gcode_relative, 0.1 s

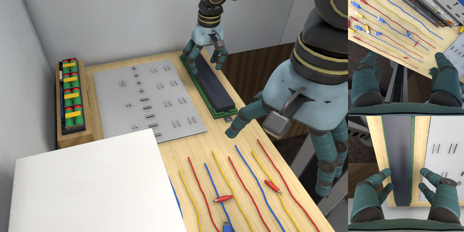R 163 -428 80, 0 0 -100, 86 -50 0, 57, tips 18 -37 131, 19 36 132, -19 36 132, -19 -36 131. L 457 -84 268, 0 0 -100, 0 -100 0, 112, tips 19 66 131, 19 -66 131, -19 -66 131, -19 66 131. Base. Camera 716 -43 561, -51 -46 -73, -68 73 0

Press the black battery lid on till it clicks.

T1 G91 G1 X11.1 Y-0.4 Z6.7 A0.0 B0.0 C0.0 S59.8
